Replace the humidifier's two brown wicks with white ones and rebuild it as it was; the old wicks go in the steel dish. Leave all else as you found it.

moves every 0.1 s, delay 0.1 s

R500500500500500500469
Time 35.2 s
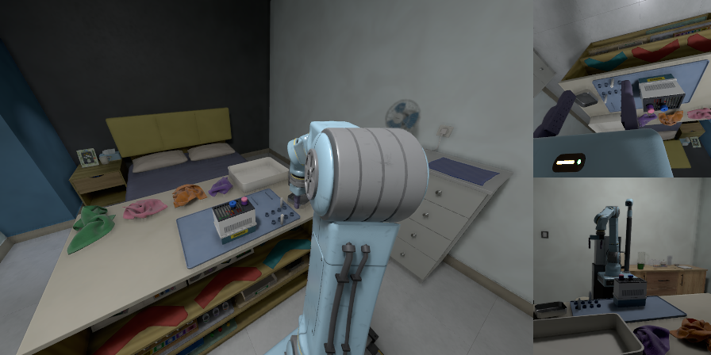C530 R527599372500600500414500449072e524524294

R497501502
R492502505500502500500
R485503511500508500500
R478504517500517500500
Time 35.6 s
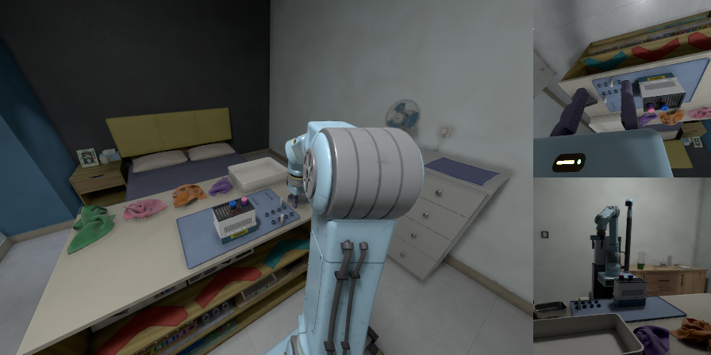C530 R524599374500600500411500453041e524524297

R475505520500528500500
R475505519500538500500
R477505517500543500500
R479504516500544500500
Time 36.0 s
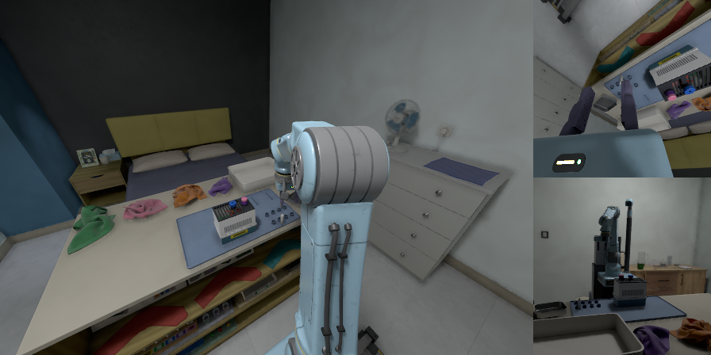C530 R513601382500600500400500503041e521526305

R480504516500545500500
R480504515500546500500
R480504515500546500500
R480504515500546500500
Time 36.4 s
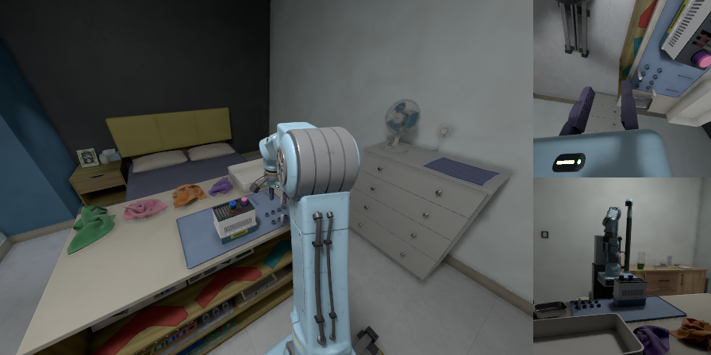C530 R504603389500600500425500566041e516529312

R480504515500545500500
R480504515500545500500
R480505515500545500500
R480505515501545500500
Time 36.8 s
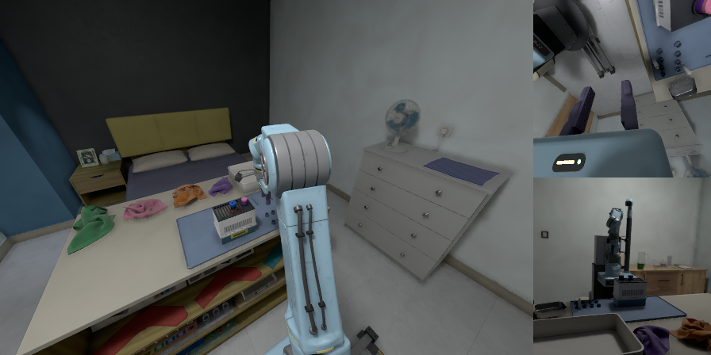C530 R496605396500600499483501598041e509532319

R481504515501545500500
R480504515500545500500
R481505515500545500500
R480506515501546500500
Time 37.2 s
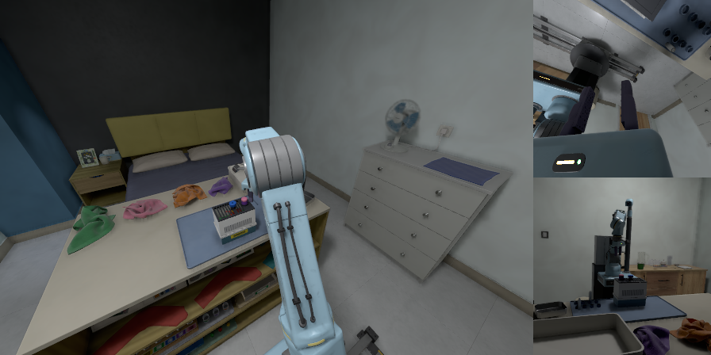C530 R487607402500600499548500588041e501537324

R481506515501545500500
R480506515500545500500
R480507515500545500500e481515513
R481507515501545500500
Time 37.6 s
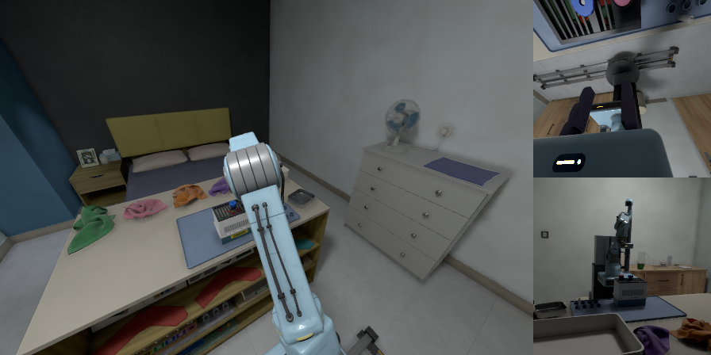C530 R478610409500600499593500538041e491543330

R482508514501543500500
R482509513500537500500
R483510513500533500500e476521510
R485512513500527500500e466527507
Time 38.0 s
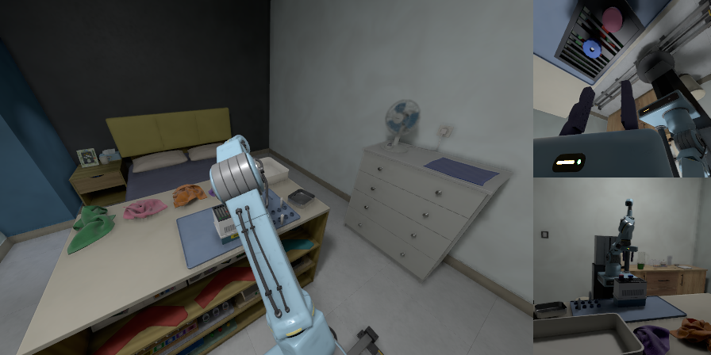C530 R471613415500600499598500480041e482552335

R485515511501521500500e460533506
R486515510501516500500e463534505
R491514507501509500500e475526504
R496511503500503500500e488513502
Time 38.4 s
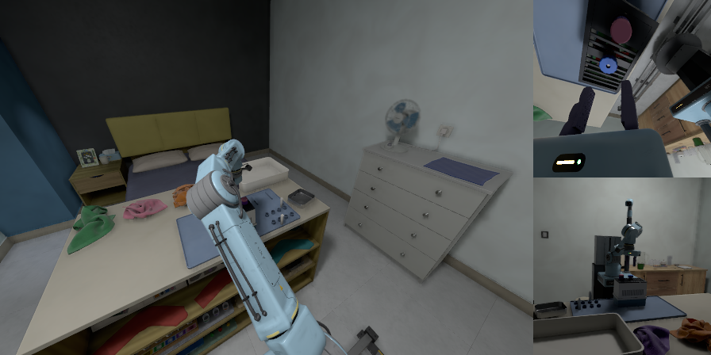C530 R465619419500600500590500457041e467565337

R500506500500501500500
hold
R500500500
hold
R500501500
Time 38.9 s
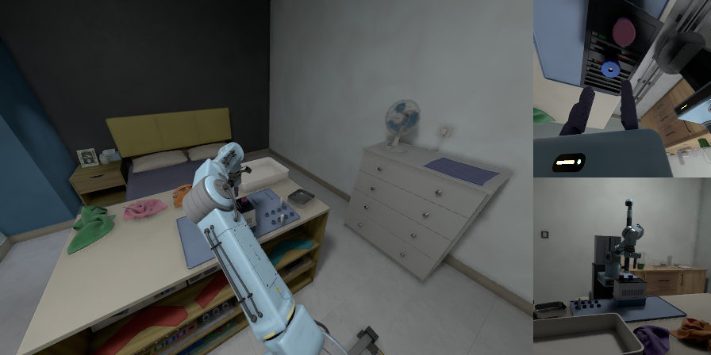C530 R465621419500600500590500456041e466566337

R500505500
R499512500e491510500
R499521500e484518500
R499526500e481523500
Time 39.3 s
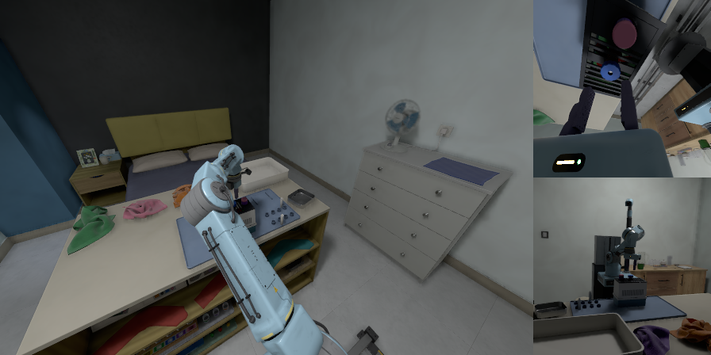C530 R464626419500600500590500456041e463570338

R500524500e482523501
R500519500e486519501
R498513501e491514501
R497508501e494511501
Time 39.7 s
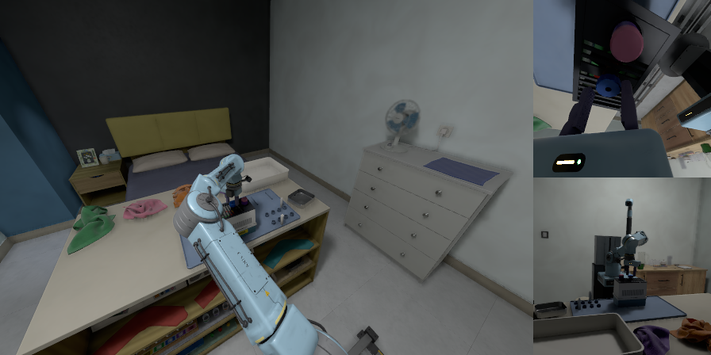C530 R464635419500600500590500456041e456578338

hold
R499501500
R499500500500500500460
hold
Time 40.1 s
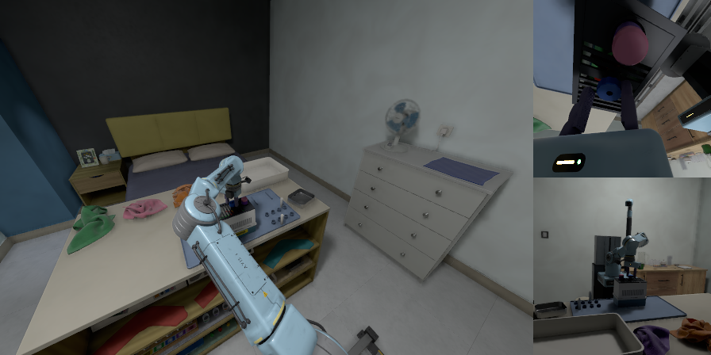C530 R464635419500600500590500456041e456580338

hold
hold
hold
R500500500
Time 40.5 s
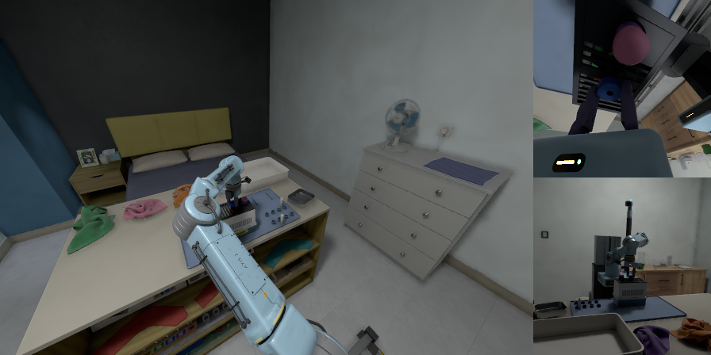C530 R463635419500600500590500456032e456580338

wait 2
R500501501500496500500
R500501501500493500500
R500501502500489500500
R500501502500486500500
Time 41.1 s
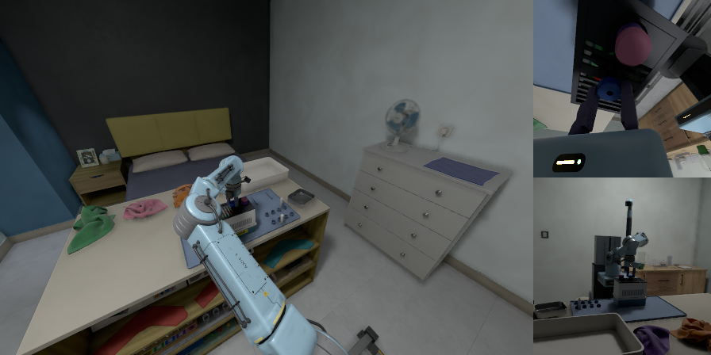C530 R464635420500600500592500462032e456579339

R500501502500484500500
R500501502500485500500
R500502502500488500500
R500502502500490500500
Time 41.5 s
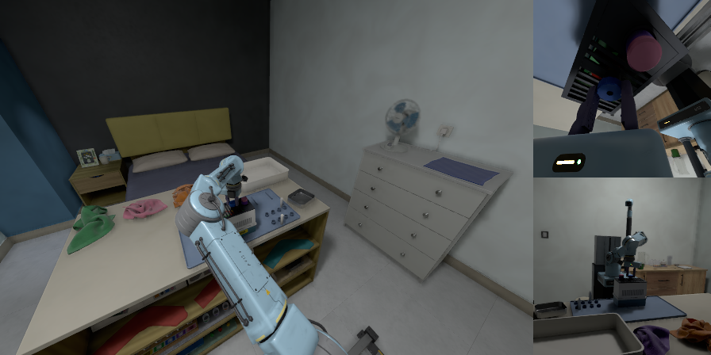C530 R464635421500600500598500483032e458577339

R500502501
hold
hold
R500502502500487500500
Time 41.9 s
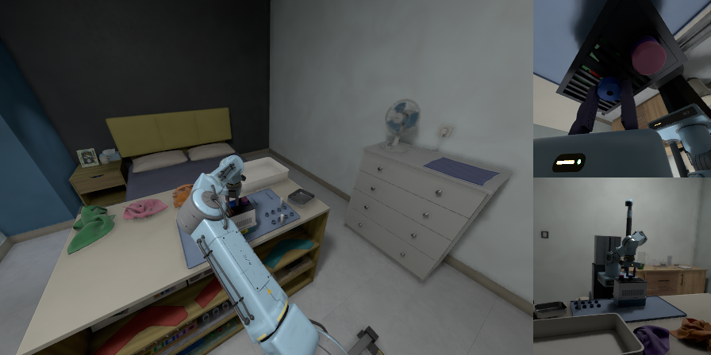C530 R464635421500600500599500489032e459577340

R500502504499473500500
R499502505499460500500
R498502506500451500500
R496502506500446500500
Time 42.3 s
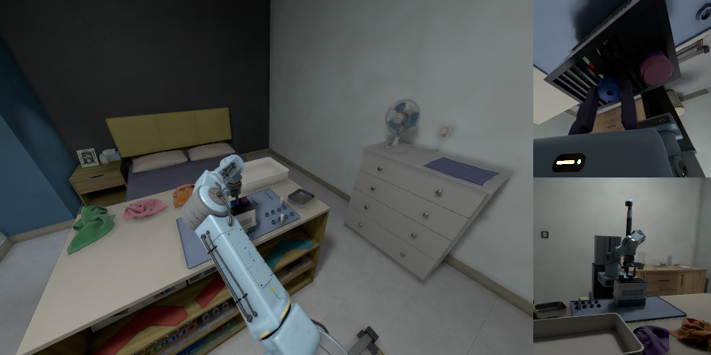C530 R464635423500600500594500534032e464573342

R495502506499444500500
R494503505499444500500
R493503503500445500500
R493503502500445500500
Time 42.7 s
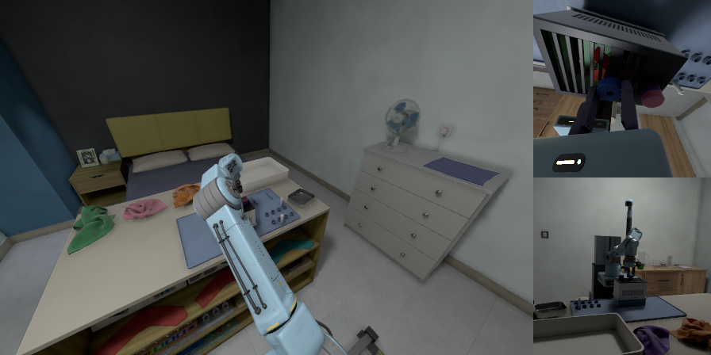C530 R461635425500600500539500592032e471570345

R492503500499445500500
R493503499499445500500
R493503497500444500500
R494503496500444500500
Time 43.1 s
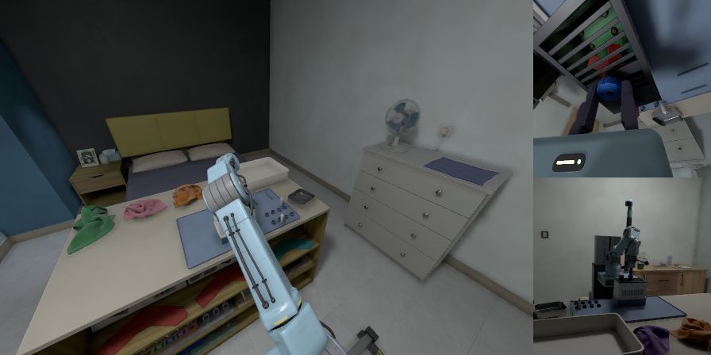C530 R458635425500600500459500591032e476567347

R495503495499445500500
R496503494499445500500
R497503493500444500500
R499503493500445500500
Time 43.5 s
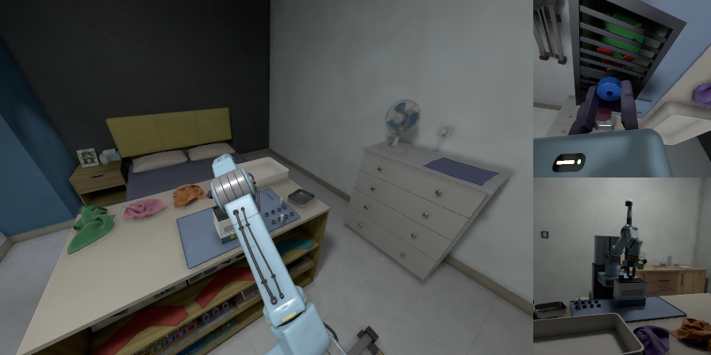C530 R456635423500600500405500532032e481564347

R500503493499445500500
R502503493499444500500
R503503494500445500500
R504503494500445500500
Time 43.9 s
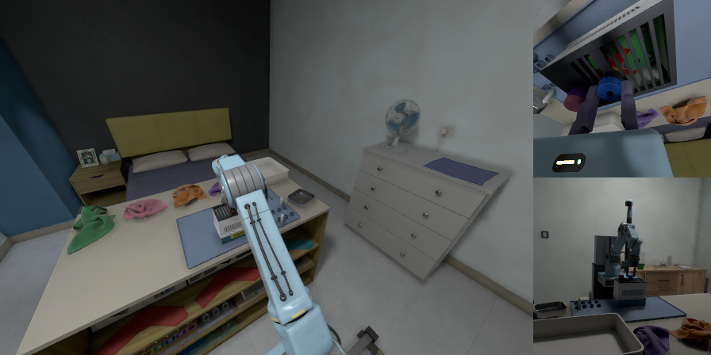C530 R456635419500600500412500452032e487560348

R505503495500445500500
R506503497500444500500e514495503
R506503498499445500500
R507503499499445500500
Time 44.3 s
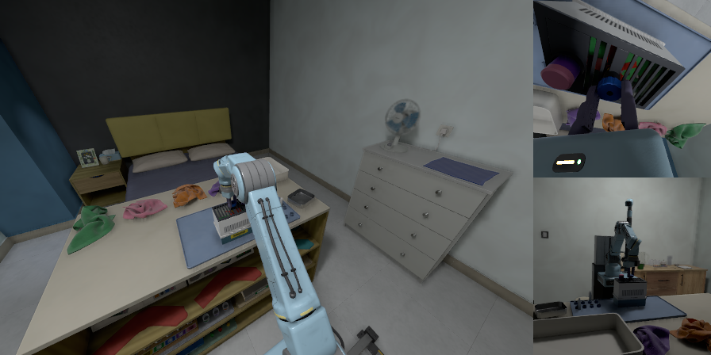C530 R459635418500600500475500403032e494558349

R507503501499444500500
R506503502499445500500
R505504503499446501500
R504504505499447501500
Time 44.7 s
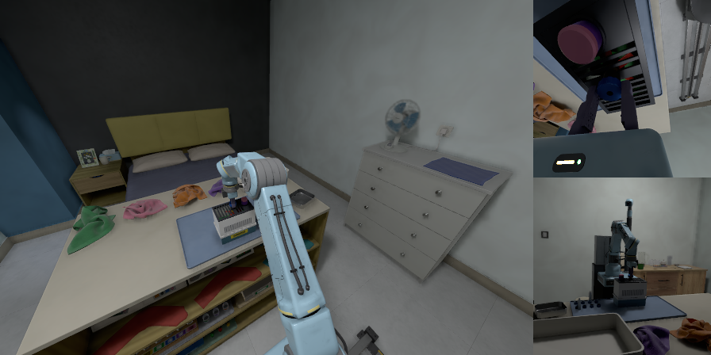C530 R462635418500600501554500416032e501558351

R503504505499448500500
R502504505499455500500
R501504504499464500500
R500504503500478500500
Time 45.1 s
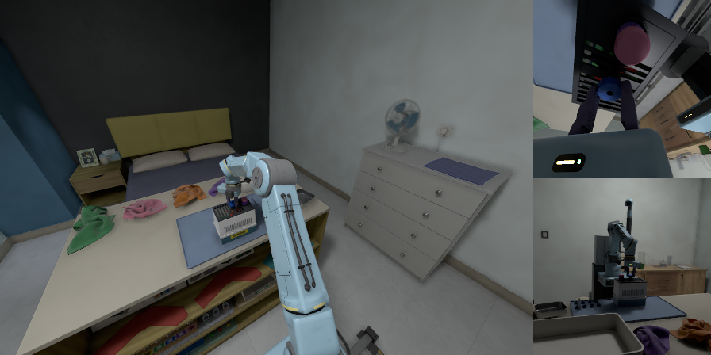C530 R464635420500600500595500470032e505560355

R499504501
hold
hold
R499504500499500500510
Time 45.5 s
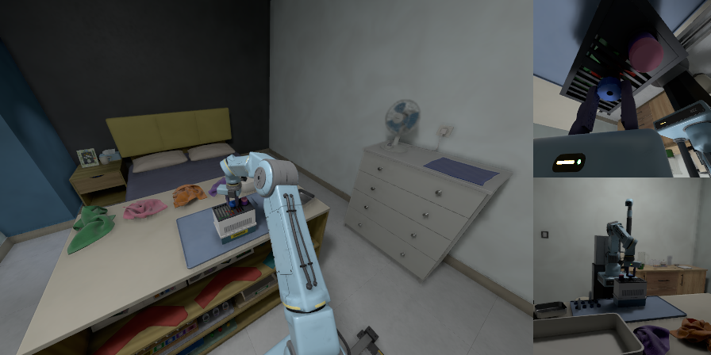C530 R464635421500600500598500483032e506561355

R499504500499500500509
R498503500500500500500
hold
R499501499500501500500
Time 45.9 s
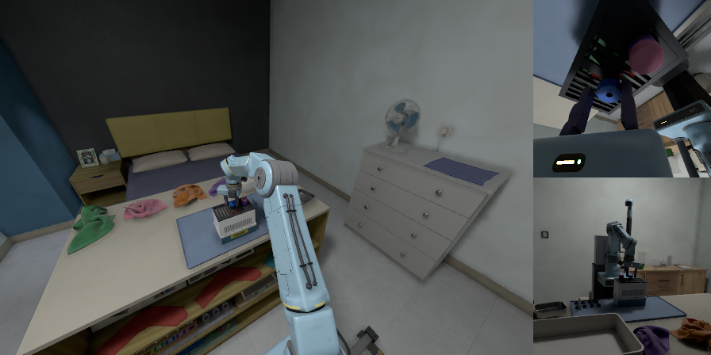C530 R464636421500600500599500483041e506561355

R501501498500503500500
R502501497500510500500
R501500496500523500500
R499500495500535500500
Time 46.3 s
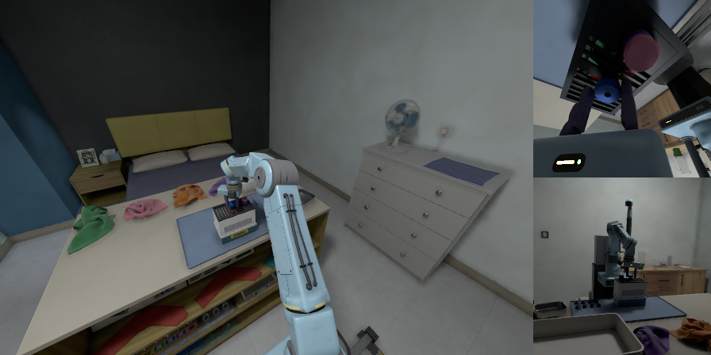C530 R465636420500600500594500466041e505560354

R496501493500544500500
R495500493500549500500
R493500494500552500500
R492500496500553499500
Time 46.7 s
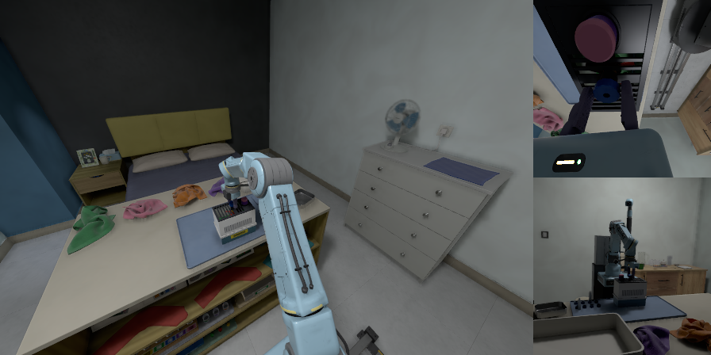C530 R462636417500600500549500413041e500557350

R491500498500553499500
R491500499500554500500
R491500501500553500500
R491501503500553499500
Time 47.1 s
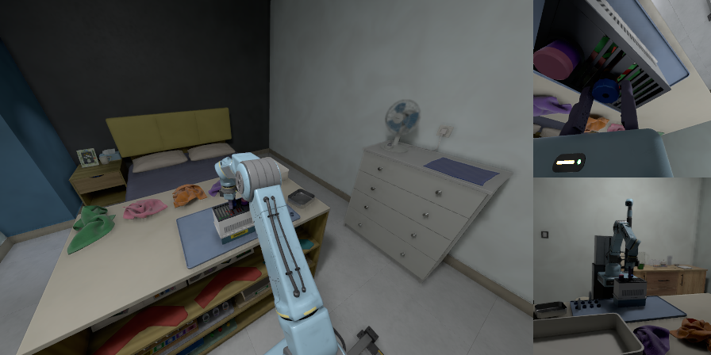C530 R459636416500600500472500404041e493558348

R492501505500553499500
R493501506500554500500
R495500508501554500500
R496500508500554500500
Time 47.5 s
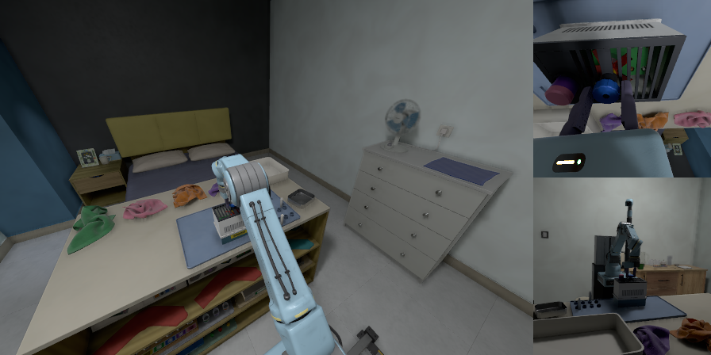C530 R455636419500600500411500454041e485561347

R497500509500554500500
R499500509500553500500
R501501508500552500500
R504500509500554500500
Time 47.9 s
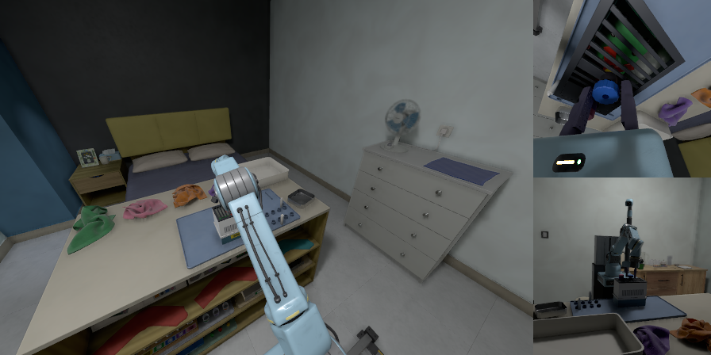C530 R455636423500600500405500532041e479565347

R505500508500553500500
R507500507500554500500
R507500505500553500500
R508501504500553500500
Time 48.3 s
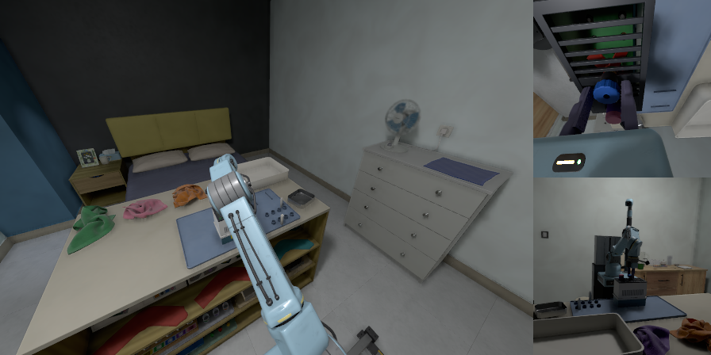C530 R458636426500600500457500590041e475569348

R509500502500554500500
R510500500500553500500
R509500498500553500500e486505494
R509500496500554500500
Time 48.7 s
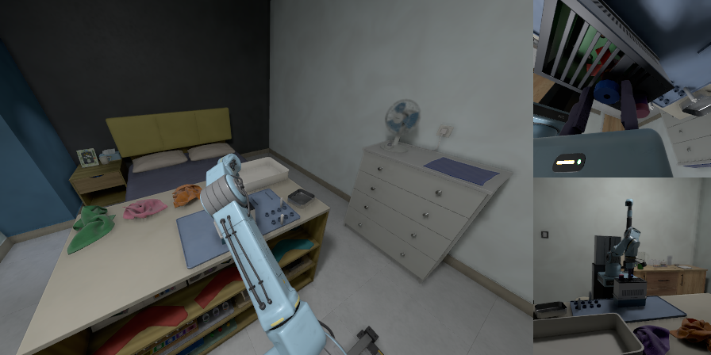C530 R461636426500600500535500594041e471571346

R507501494500554500500
R507501494500552500500
R505500493500553500500
R503500491501553499500
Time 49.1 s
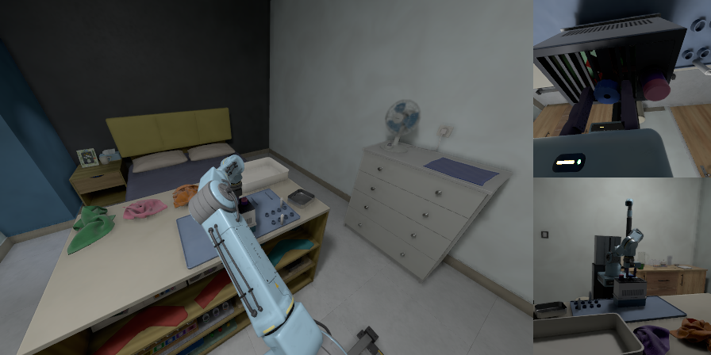C530 R464637423500600500592500540041e464574342

R501500490501553499500
R500500491500550500500
R500500493500542500500
R499500496500529500500e487514495
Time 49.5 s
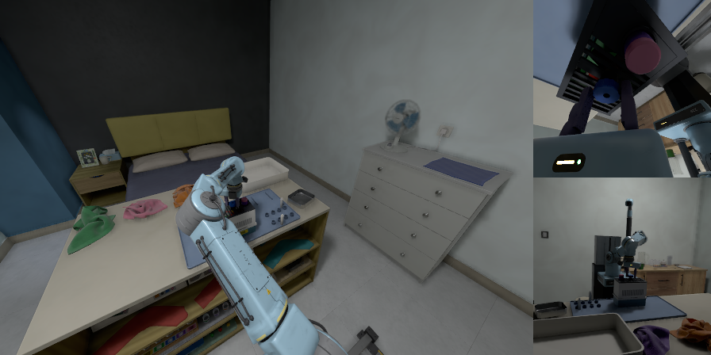C530 R464637419500600500595500468041e457578338

R499500498500514500500e491511497
R499501500500504500500
R500500500
hold
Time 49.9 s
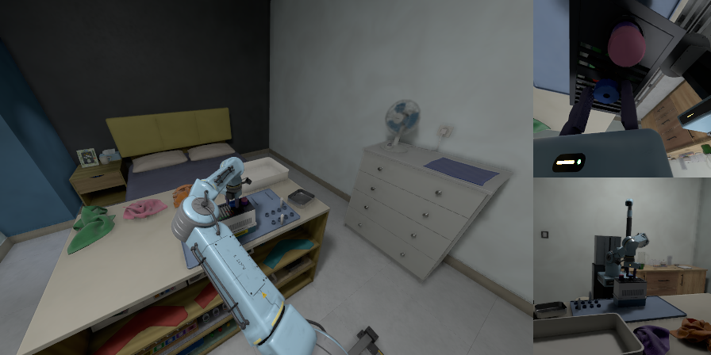C530 R464637419500600500590500456041e455581338

R500499500
R499497501
R498497502501500500460
R498498502
hold
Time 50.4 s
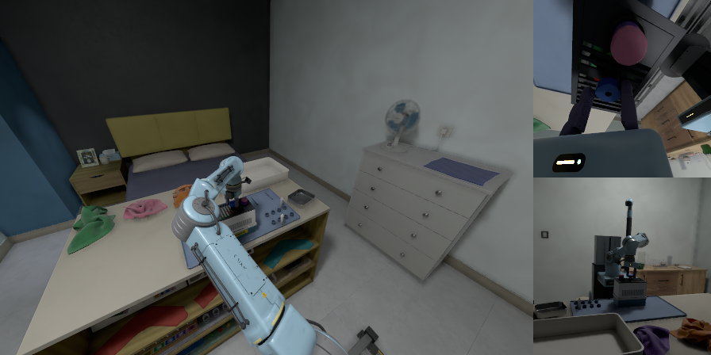C530 R464636419500600501590500456038e455580338

hold
hold
hold
R500500501500496500500
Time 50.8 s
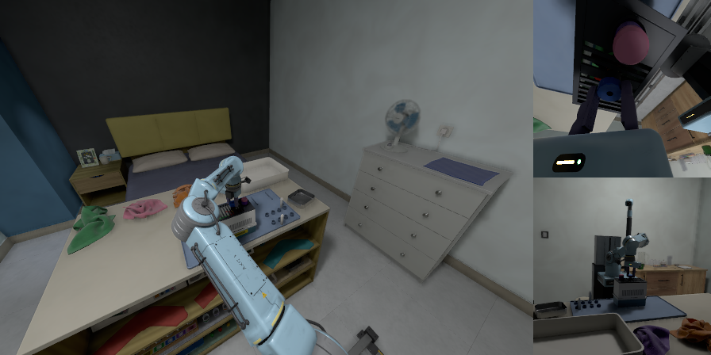C530 R463636419500600501590500456032e455581338

R501500502500485500500
R501500504499472500500
R501500506499459500500
R500500507500449499500
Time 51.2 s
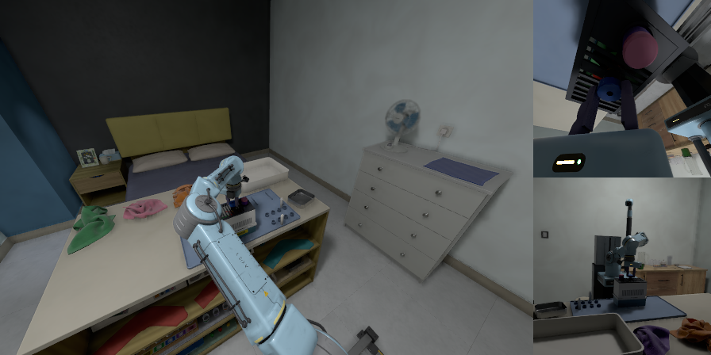C530 R464636421500600500599500485032e459577340

R499500507500446500500
R497500507500446500500
R496500506500446499500
R495500505499445499500
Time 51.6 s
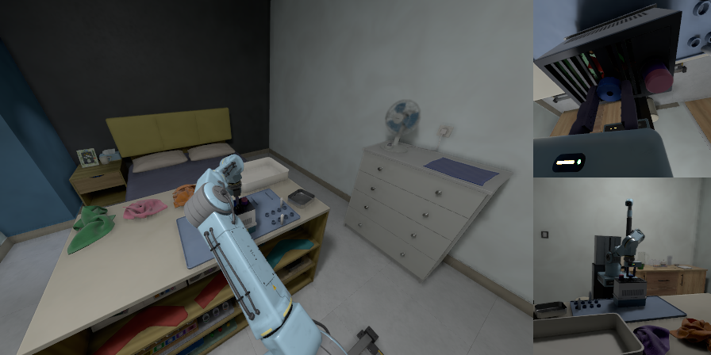C530 R463635424500600501579500561032e466572343

R494500504499446500500
R493500503500446500500
R493500501500446500500
R493500500499445500500
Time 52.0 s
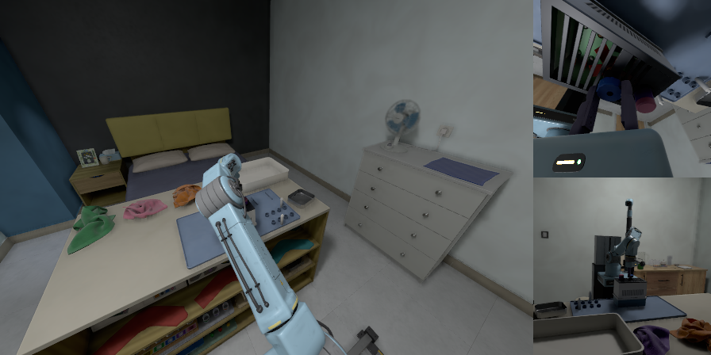C530 R460635425500600501510499600032e472569346

R493500498499446500500
R494500497499446500500
R494500496499446500500
R495500495499445500500
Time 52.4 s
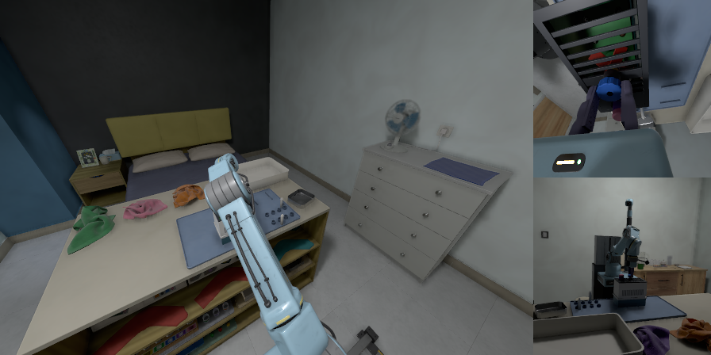C530 R457635424500600501435500576032e477566347

R497500494500445499500
R498500493500446499500
R499500493500446500500
R501500493500446500500
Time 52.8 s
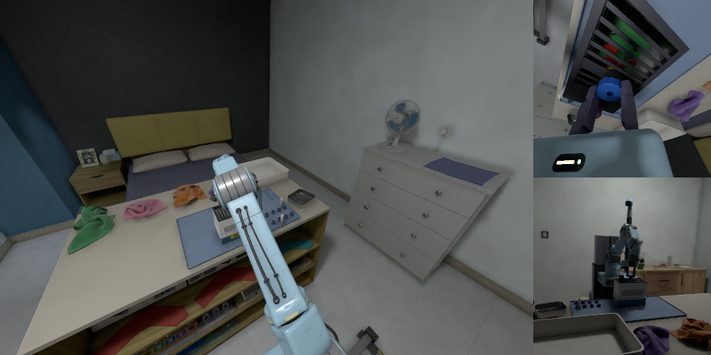C530 R456635421500600500400500504032e483562347

R503500493500446499500e511493499
R504500494500447499500e511493499
R505500495500445499500
R506499496500446500500
